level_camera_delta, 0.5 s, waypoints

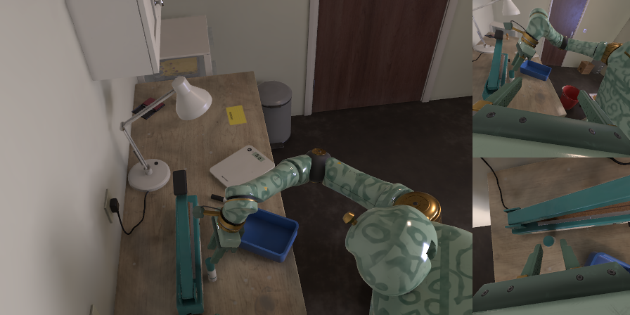R -127 1055 699, -41 91 -9, -20 1 98, 35. L -45 940 435, 31 25 92, 95 -5 -31, 110. Camera 1173, -4 71 71, 100 6 0

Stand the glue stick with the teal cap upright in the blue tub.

R500501499 L501519499501500501500
